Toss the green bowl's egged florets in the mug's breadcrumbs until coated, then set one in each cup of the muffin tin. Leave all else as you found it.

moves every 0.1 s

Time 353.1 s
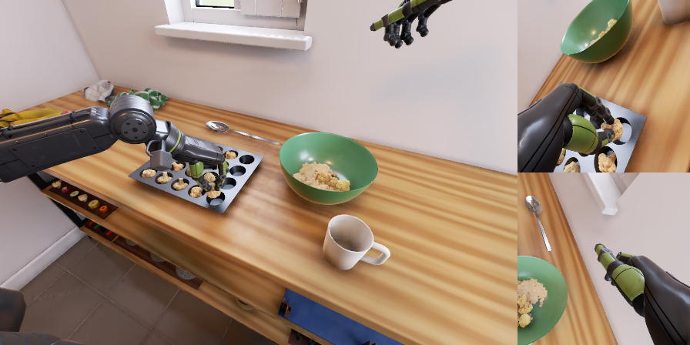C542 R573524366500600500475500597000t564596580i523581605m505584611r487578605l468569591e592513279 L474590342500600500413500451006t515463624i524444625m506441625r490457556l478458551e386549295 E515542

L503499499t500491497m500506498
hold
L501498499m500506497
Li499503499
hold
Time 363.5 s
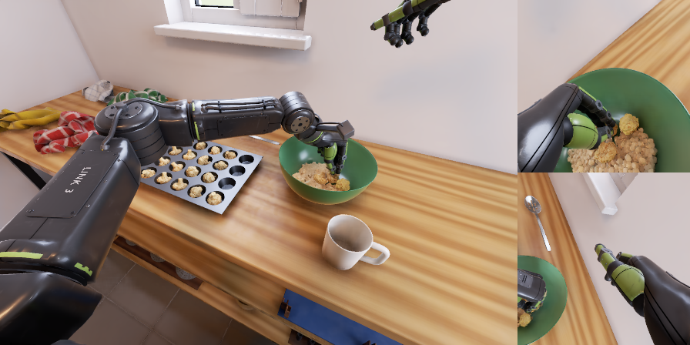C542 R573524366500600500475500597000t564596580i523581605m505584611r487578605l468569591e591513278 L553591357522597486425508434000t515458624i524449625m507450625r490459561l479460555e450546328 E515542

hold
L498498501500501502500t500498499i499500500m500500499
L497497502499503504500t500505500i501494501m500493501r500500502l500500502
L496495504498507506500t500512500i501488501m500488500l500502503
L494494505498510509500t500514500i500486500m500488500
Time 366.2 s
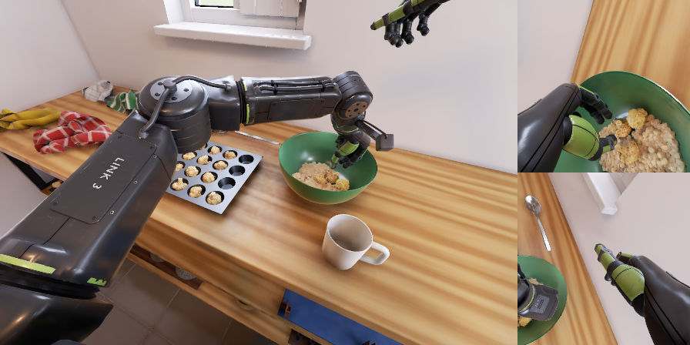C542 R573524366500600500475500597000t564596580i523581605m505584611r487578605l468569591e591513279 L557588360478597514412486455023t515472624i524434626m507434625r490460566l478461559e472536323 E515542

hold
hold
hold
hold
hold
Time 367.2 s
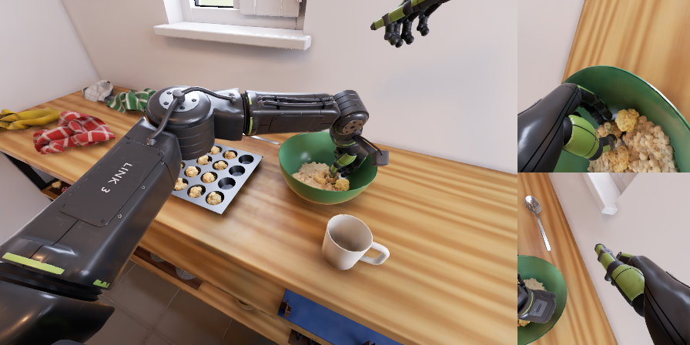C542 R573524366500600500475500597000t564596580i523581605m505584611r487578605l468569591e591513278 L557597359478597513412486455019t515470624i524437626m507436625r490460566l478461559e473539323 E515542

L497506500i500506500m500505500
L497503500t500496500i500506500m500505500
L498501500t500496500i500506500m500505500
Lt500496500i500506500m500499500
Lt500501500i500506500
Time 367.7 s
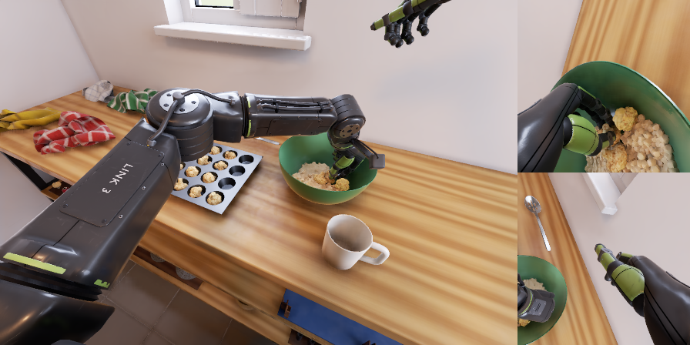C542 R573524366500600500475500597000t564596580i523581605m505584611r487578605l468569591e591513279 L557598360478597513412486455009t515466625i524445626m507441625r490460566l478461559e473540324 E515542

Lt500496499i499502499m500502499
Lt500492498i499503498m500506499r500500498l501499498
Lt500489497i499502498m499507499r500500497
L499498499t500491497l501499497
L499496499t500491497m499506497r500500497
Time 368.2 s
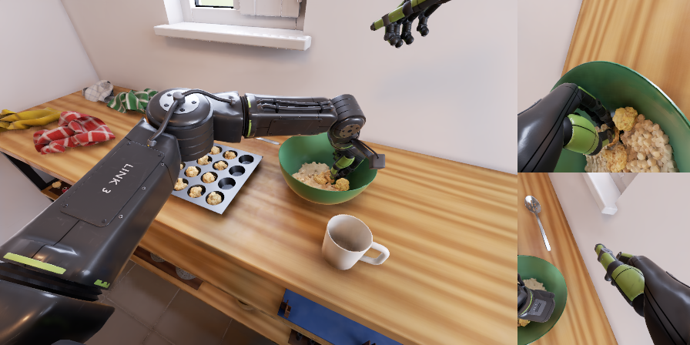C542 R573524366500600500475500597000t564596580i523581605m505584611r487578605l468569591e591513279 L557598360478597513412486455003t516463624i523449624m506441626r490460563l479460557e473540324 E515542

L499494499m500507497r500500497l500500498
L499490499i499502499m500508496l500500498
L497487499r500500497l500500498
L492480499l500499498
L485475498499499499500t499495498i501500500m500507497r500499497l500499498
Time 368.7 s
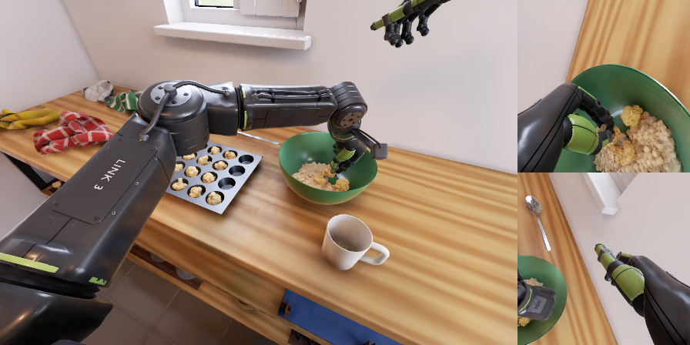C542 R573524366500600500475500597000t564596580i523581605m505584611r487578605l468569591e591513278 L556592359478597513412486455002t516463624i522450624m506441625r490460560l479460554e471537324 E515542

L474472498499499498500l500499498
L465471497498500497500r500499498l500499498e461484503
L459471496498500496500r500499498e455484501
L457472496498499496500t499493498i499501500
L456475495497499496500t499492498m499508497r500499499l500500499
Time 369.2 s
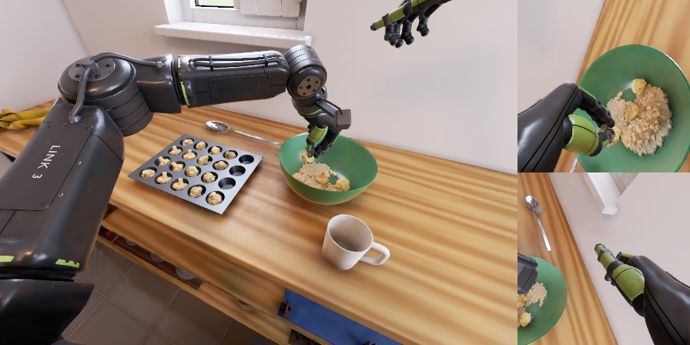C542 R573524366500600500475500597000t564596580i523581605m505584611r487578605l468569591e592513278 L535576358485598510412491454003t516463624i523450624m506442625r490458557l478458551e450529325 E515542

L455477495497499497500r499499499
L454482496497499497500i500502499
L453488496497500497500t499491497m500508496r500499499e454502490
L453496495497500497500
L452503495498499496500
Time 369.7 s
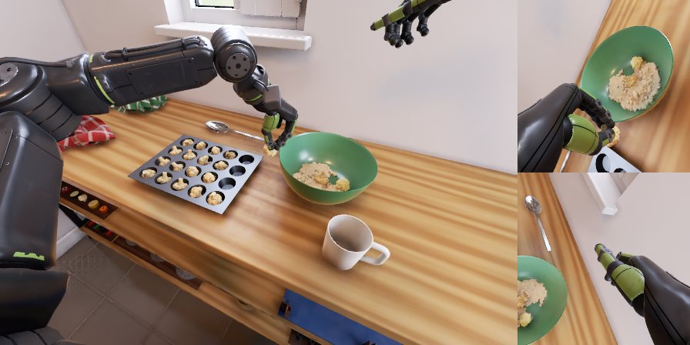C542 R573524366500600500475500597000t564596580i523581605m505584611r487578605l468569591e592513279 L510570356491599505412495453001t516463624i523451623m506442626r490457556l478458551e423530320 E515542

L454512495498499496500
L456518495497500497500
L458523495497500497500
L461526496498499497500t498492498e466518479
L467527496498499497500e472515480
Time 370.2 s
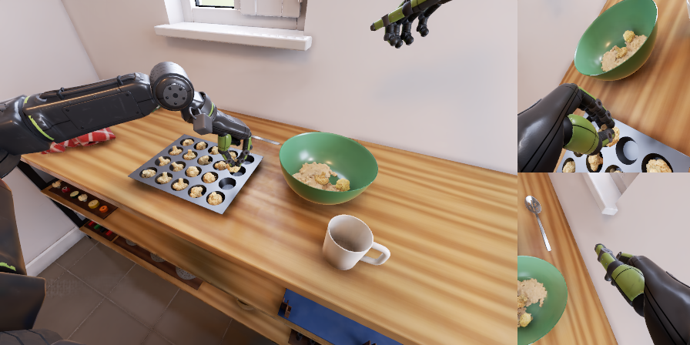C542 R573524366500600500475500597000t564596580i523581605m505584611r487578605l468569591e592513279 L487582354498600501412499452002t516463624i523451623m506442626r490457556l478458551e401541309 E515542

L475524496498500498500
L485518497499500499500
L494511499
L499505499
Lt499491497m499509496
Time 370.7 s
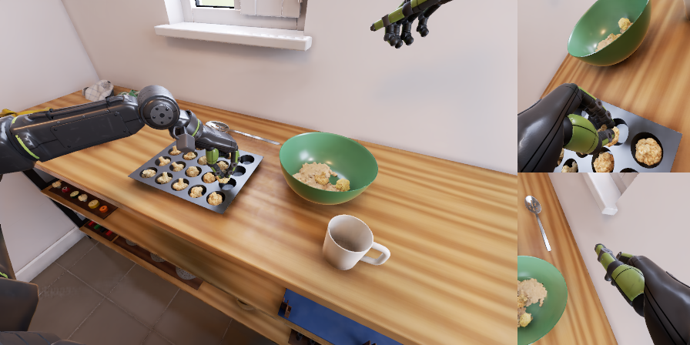C542 R573525366500600500475500597000t564596580i523581605m505584611r487578605l468569591e592513279 L481590353500600500412500452002t515463624i523451623m506442626r490457556l478458551e394546304 E515542

hold
hold
hold
hold
L502498499
hold
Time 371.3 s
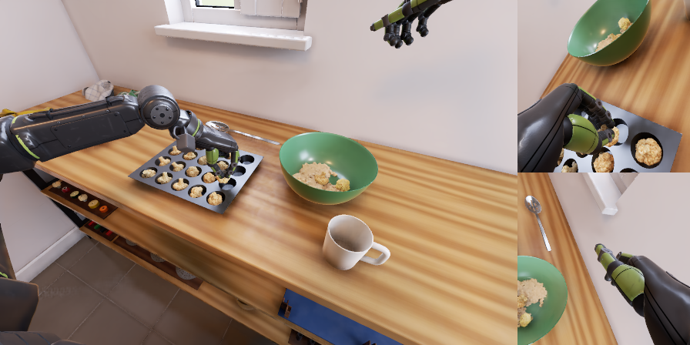C542 R573525366500600500475500597000t564596580i523581605m505584611r487578605l468569591e592513279 L481590353500600500412500452001t515463624i523451623m506442626r490457556l478458551e394546304 E515542

hold
hold
L500508500500501500500
L500516501
L500516500
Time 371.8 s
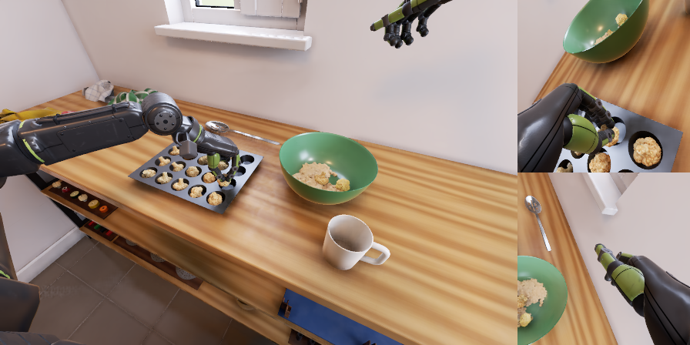C542 R573525366500600500475500597000t564596580i523581605m505584611r487578605l468569591e592513279 L481595354500600500412500453001t515463624i523451623m506442626r490457556l478458551e395547305 E515542

L500512499t499494498m500507497
L500507499t499498499m500503499
L499504499500500500500t500502501i500499500m500500499
Lt499505501i500497500m500498500
L498499499t499507500i500495500m500496499
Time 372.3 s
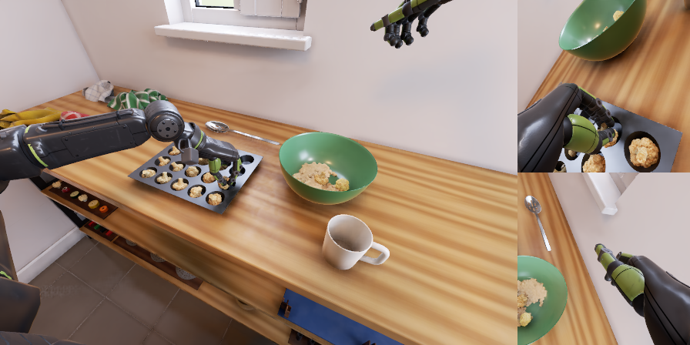C542 R573524366500600500475500597000t564596580i523581605m505584611r487578605l468569591e592513279 L481597354500600500412500453004t517462624i523449623m506439626r490457556l478458551e394549305 E515542

L499497500t498512500i501487501m500492499r500502504l501501504
L499494500t498514500i501484501r500501503l500501503
L501491500t498512501i501484502m501497500r500502507l501502506
L504488499t500503501i500493501m501501500r500501504l500501503
L511481500500502501500t500498501i499500501l500500503
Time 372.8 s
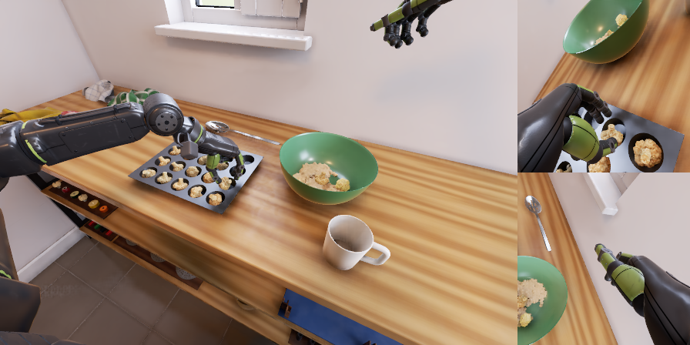C542 R573525366500600500475500597000t564596580i523581605m505584611r487578605l468569591e592513279 L482594354500600500412500453030t514477624i524431625m506433625r490459562l478461556e395548305 E515542

L519475501499503502500t501496500i499503500r500500502l500500502
L529472502499504504500t500497500r500500502e528482521
L536470504499505504500e535477523
L540470504498505505500i500501500r500500502l501500501e542478524
L541472504498505505500r500500502
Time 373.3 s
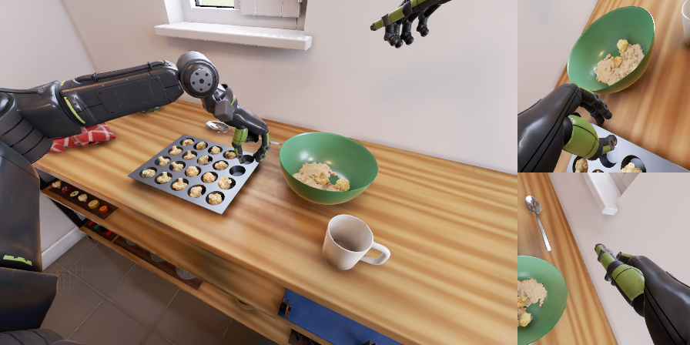C542 R573524366500600500475500597000t564596580i523581605m505584611r487578605l468569591e592513279 L500578356492600497408492461024t515473625i523434625m507434625r490460565l479461558e411538316 E515542

L543477504499506504500l500500501
L543485504499506504500
L546493504499505504500
L546501504499505504500e552494511
L546508504499506504500
